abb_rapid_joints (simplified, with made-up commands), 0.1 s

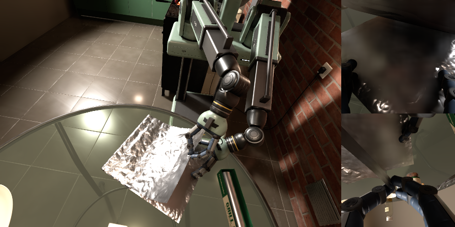R joints -13 88 135 -29 -59 -33, 728 -115 155, 57 -30 -76, 55 83 8, 0, tips 0 -15 144, 12 -4 145, -12 3 145. L joints -7 70 190 63 -61 -11, 670 -101 16, 22 -82 -54, -97 -22 -6, 126, tips 0 75 145, 12 -74 147, -12 -75 146. Torso joints 568. Camera 975 -194 625, -65 -3 -76, -14 99 8
T_ROB_R: MoveAbsJ [-13.4,88.3,134.7,-29.4,-59.5,-33.1], v10, fine, tool0;
T_ROB_R: g_MoveTo 0.0;
T_ROB_R: Set_thumb [0.0,-14.5,143.6];
T_ROB_R: Set_index [11.5,-3.6,145.3];
T_ROB_R: Set_middle [-11.5,3.0,144.7];
T_ROB_L: MoveAbsJ [-7.2,69.8,190.0,63.3,-61.2,-10.8], v10, fine, tool0;
T_ROB_L: g_MoveTo 126.1;
T_ROB_L: Set_thumb [0.0,75.1,145.2];
T_ROB_L: Set_index [11.5,-74.1,146.5];
T_ROB_L: Set_middle [-11.5,-74.8,146.2];
Set_torso [568.1];

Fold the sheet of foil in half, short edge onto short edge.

T_ROB_R: MoveAbsJ [-14.3,88.0,140.5,-30.3,-59.7,-32.0], v300, fine, tool0;
T_ROB_R: g_MoveTo 0.5;
T_ROB_R: Set_thumb [0.0,-13.6,143.8];
T_ROB_R: Set_index [11.5,-4.4,144.5];
T_ROB_R: Set_middle [-11.5,2.9,144.7];
T_ROB_L: MoveAbsJ [-7.4,69.6,190.2,62.9,-60.6,-11.3], v40, fine, tool0;
T_ROB_L: Set_thumb [0.0,74.5,146.1];
T_ROB_L: Set_middle [-11.5,-72.8,147.2];
